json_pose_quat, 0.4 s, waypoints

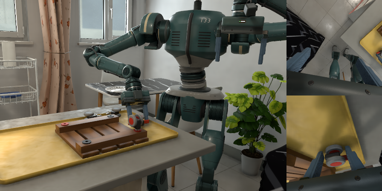R 402 -110 20, 39 39 -84, -70 71 0, 52. L 442 231 285, 0 0 -100, 0 -100 0, 110. Base. Camera 1244 280 332, -89 -40 -22, -41 91 3
{"right": {"position": [0.402, -0.110, 0.020], "rotation": [0.264, -0.365, 0.886, 0.109], "gripper": 0.052}, "left": {"position": [0.442, 0.231, 0.285], "rotation": [0.000, 1.000, 0.000, 0.000], "gripper": 0.110}, "base": [0.000, 0.000, 0.000]}

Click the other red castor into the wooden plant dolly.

{"right": {"gripper": 0.028}}
